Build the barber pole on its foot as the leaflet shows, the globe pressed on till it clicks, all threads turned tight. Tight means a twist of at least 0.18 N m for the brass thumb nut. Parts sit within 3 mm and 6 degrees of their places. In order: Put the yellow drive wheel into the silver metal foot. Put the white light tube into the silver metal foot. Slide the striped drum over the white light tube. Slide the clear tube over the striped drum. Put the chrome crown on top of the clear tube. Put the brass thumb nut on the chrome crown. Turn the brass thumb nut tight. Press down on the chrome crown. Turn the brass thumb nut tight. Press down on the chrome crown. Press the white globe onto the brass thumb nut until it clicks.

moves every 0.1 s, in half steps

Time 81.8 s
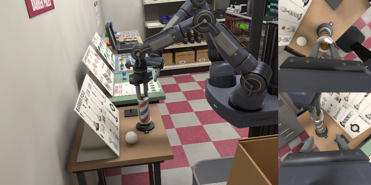C525 R503624550466572439413500548069e579531606 L495634520501600500573500568027e567546516

L502498501499476502500
hold
hold
L502498499500500500493
L502498499500500500504
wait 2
L502498499500548500500
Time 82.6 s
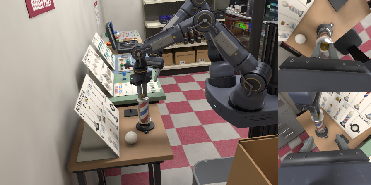C525 R503624550466572439413500548069e579531606 L495634520500600500570500571025e568546517

L502498499500594500500
L501498498500610500500
L501498498500612500500
L501498498500616500500
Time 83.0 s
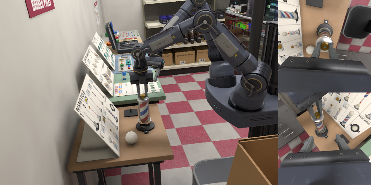C525 R503624550466572439413500548069e579531606 L495634520500600499599500515025e567545510

L501498498501612498500
L501498498501612498500
L501498498500614500500
L501498498500616500500
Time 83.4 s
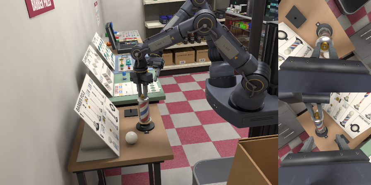C525 R503624550466572439413500548069e579531606 L495634520500600499570499428025e565545503

L501498498500612500500
L501498498500612500500
L501498498500614500500
L501498498501614498500
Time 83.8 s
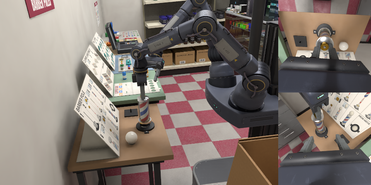C525 R503624549466572439413500548069e579531606 L495634520500600499494499400025e564546497

L501498498501614498500
L501498498500614500500
L500498500502614501500
L500498500502614501500
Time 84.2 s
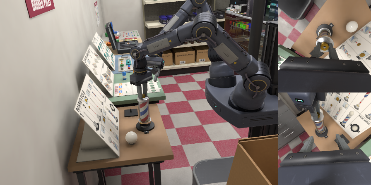C525 R503624549466572439413500548069e579531606 L495634520500600499421500438025e562548491

L500498500502612501500
L500498500500612500500
L500498500500612500500
L500498500500614500500
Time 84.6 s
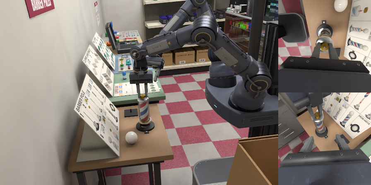C525 R503624549466572439413500548069e579531606 L495634520500600499401500516025e561551485

L500498500501616498500
L502498499501616498500
L502498499500600500510
L502498499500524500509
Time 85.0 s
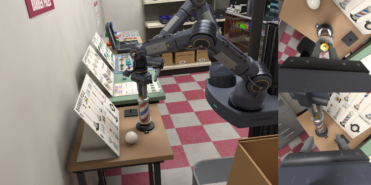C525 R503624549466572439413500548069e579531606 L495634520500600499443501582025e559553481

L502498499500446500500
L502498499500404500500
L502500501500396500500
L501500502500394500500
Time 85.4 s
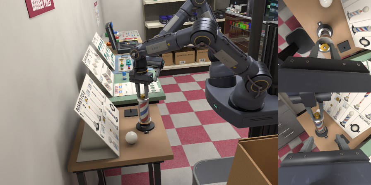C525 R503624549466572439413500548069e579531606 L495634520500600500409500541034e560551484

L502498501500396500500
L502498499500398500500
L502498499500396500500
L502498501500396500500
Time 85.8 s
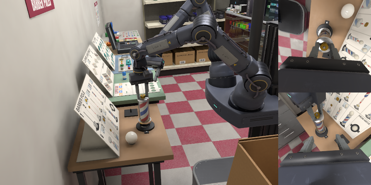C525 R503624549466572439413500548069e579531606 L495634520501600500403501476034e562549489

L502498501499396502500
L502498501499396502500
L504498501500398500500
L504500501500398500500
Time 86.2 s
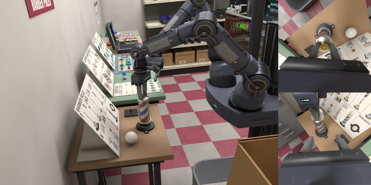C525 R503624549466572439413500548069e579531606 L495634520500600500455500411034e563547494

L502500501500396500500
L502498499500396500500
L502498499500398500485
L502498501500396500500
